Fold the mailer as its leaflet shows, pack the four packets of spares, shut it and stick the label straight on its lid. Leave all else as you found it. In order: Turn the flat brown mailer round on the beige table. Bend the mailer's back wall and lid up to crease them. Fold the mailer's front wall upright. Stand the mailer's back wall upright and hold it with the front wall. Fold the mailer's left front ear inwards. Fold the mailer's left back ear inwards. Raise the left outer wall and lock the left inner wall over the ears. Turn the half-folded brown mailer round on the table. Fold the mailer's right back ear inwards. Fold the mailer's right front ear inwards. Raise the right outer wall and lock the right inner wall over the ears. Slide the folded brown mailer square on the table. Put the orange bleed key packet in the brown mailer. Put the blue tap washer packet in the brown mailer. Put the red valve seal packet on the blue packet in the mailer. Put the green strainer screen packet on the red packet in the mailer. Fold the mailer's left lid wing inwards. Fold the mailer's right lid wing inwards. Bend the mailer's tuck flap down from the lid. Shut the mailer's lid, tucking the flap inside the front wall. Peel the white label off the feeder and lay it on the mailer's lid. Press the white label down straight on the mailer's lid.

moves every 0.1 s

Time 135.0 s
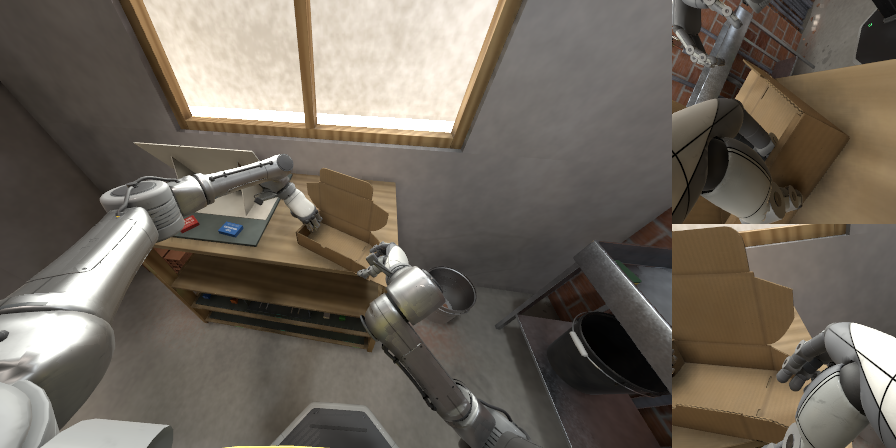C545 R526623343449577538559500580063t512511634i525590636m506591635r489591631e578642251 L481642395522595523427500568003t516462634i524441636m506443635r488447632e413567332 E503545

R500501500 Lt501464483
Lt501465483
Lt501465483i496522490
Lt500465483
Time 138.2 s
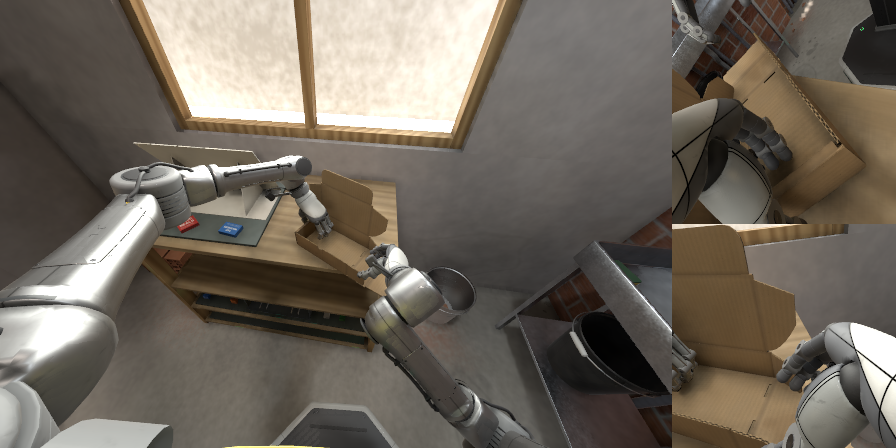C545 R526624343450578538560500580063t512511634i525590636m506591635r489591631e580642251 L484641392496598517422486561061t512488634i525411635m506411635r489411631e418561335 E503545

L505498497498500506500t498511500i500489500m500490500r500489500
L505499497498499505500t498511499i500489500m500490500r500489500
L505499497498499505500t498511499i500490500m500489500r500489500
L504500497498500505500t498511500i500490500m500489500r500490500
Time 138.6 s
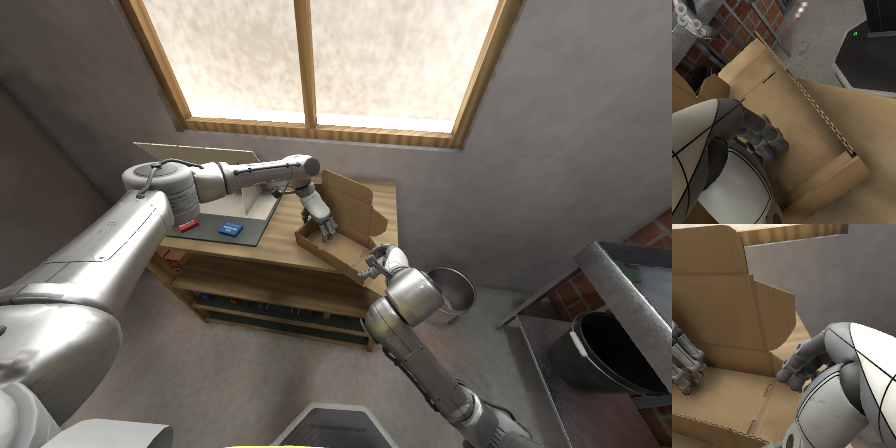C545 R526624343450578538560500580063t512511634i525590636m506591635r489591631e580642251 L486641391488598514423482561090t510503634i525397636m506397635r489396631e423560337 E503545

L503501498498500505500i500492500m500492500r500492500
L502504499t500502500i500496500r500496500
L501507499
L499506499
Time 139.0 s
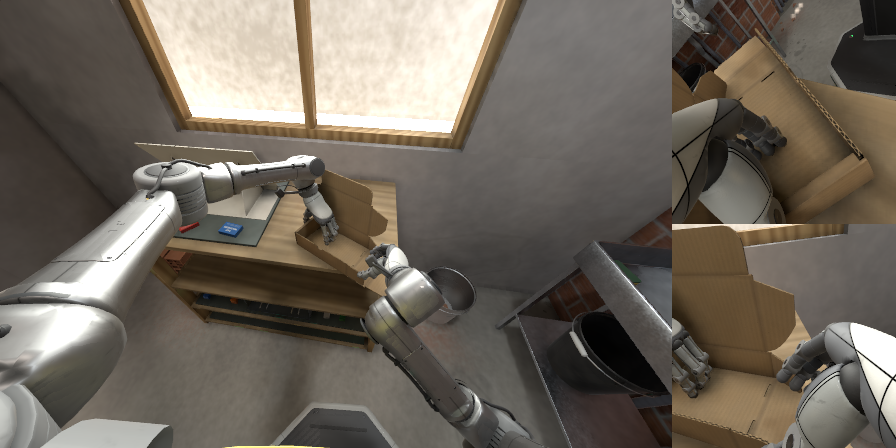C545 R526624343450578538560500580063t512511634i525590636m506591635r489591631e580642251 L486642391486598512423481561099t509507634i525391636m506392634r489391632e427560338 E503545

L499506499
Lm500498501
hold
R502499500 Lm500497502
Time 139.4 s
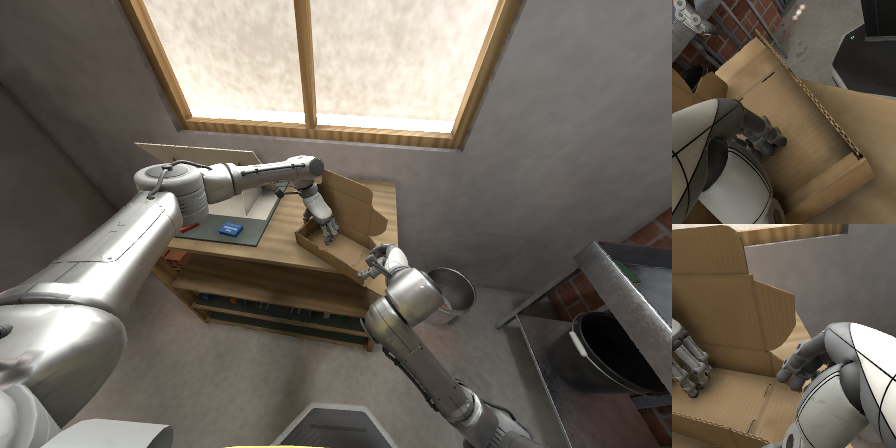C545 R526624343450578538560500580063t512511634i525590636m506591635r489591631e580642251 L486643391487598511423482561099t509507634i525391636m507393634r489391632e427561338 E503545

R517501506
R536504515e529494500 Lm500496502
R545511521e536492497
R542518523e532492494
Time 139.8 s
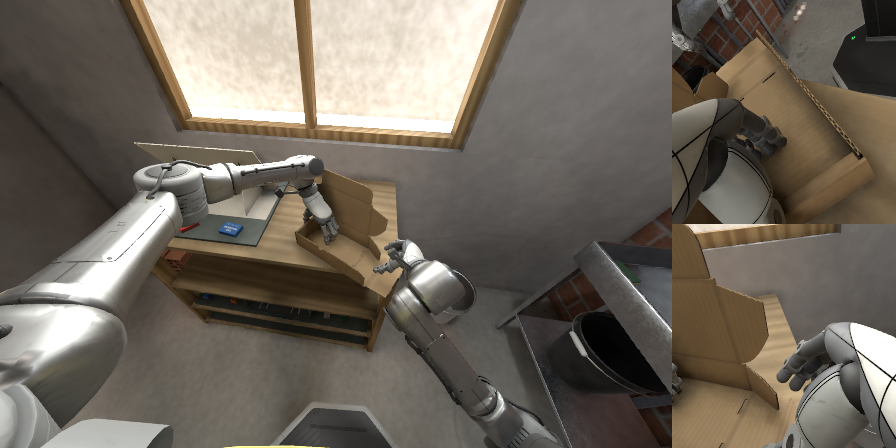C545 R540627349450578538560500580063t512511634i525590636m506591635r489591631e589640251 L486642391487598511423483561099t509507634i525391636m507393635r489391632e426561338 E503545

R528525524500501500500e519495495 Lm499495501
R512529526e506498500
R492524523e491501508 Lm499494501
R477515517e481504512
